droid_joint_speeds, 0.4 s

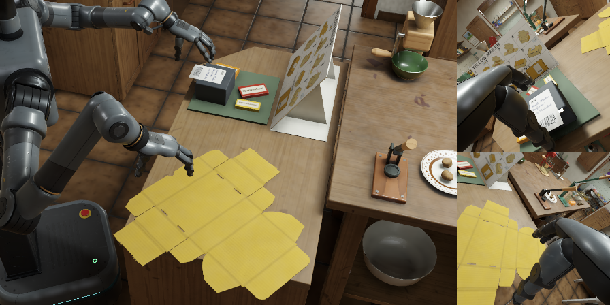R joints -25 64 67 130 88 -99 12, 348 -496 1105, 0 0 -100, 100 0 0, 96, tips 17 -13 122, 29 106 123, 6 107 125, -18 107 121. L joints 33 46 -30 120 43 -67 24, 598 99 956, 18 -12 -98, -82 52 -22, 96, tips 17 13 122, 29 -106 123, 6 -107 125, -18 -107 121. Torso joints 595. Base. Camera 149 -1471 2179, 25 65 -72, 95 -31 4

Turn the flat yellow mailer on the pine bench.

[0.00, 0.00, 0.00, 0.00, 0.00, 0.00, 0.00, 0.00, 0.000, 0.000, 0.000, 0.000, 0.000, 0.000, 0.000, 0.000, 0.000, 0.000, 0.000, 0.000, 0.00, 0.00, 0.00, 0.00, 0.00, 0.00, 0.00, 0.00, 0.000, 0.000, 0.000, 0.000, 0.000, 0.000, 0.000, 0.000, 0.000, 0.000, 0.000, 0.000, 0.000, 0.017, -0.002, -0.551]
